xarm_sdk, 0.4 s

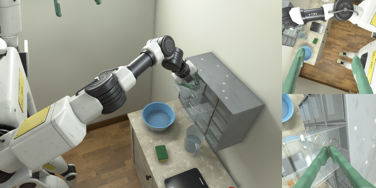R 811 -121 527, 59 0 -81, 81 0 59, 1. L 361 14 928, 14 -41 -90, -99 -14 -9, 124. Camera 306 -729 1248, 24 65 -72, 94 -35 0
right.set_servo_cartesian([810.8, -121.3, 526.6, 144.1, 0.1, 90.1])
right.set_gripper_position(5)
left.set_servo_cartesian([360.7, 13.8, 928.3, -174.5, -25.2, -84.4])
left.set_gripper_position(850)

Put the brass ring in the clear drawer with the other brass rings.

right.set_servo_cartesian([811.3, -122.4, 527.9, 144.0, 0.1, 90.1])
right.set_gripper_position(0)
left.set_servo_cartesian([360.3, 13.8, 928.5, -174.5, -25.2, -84.4])
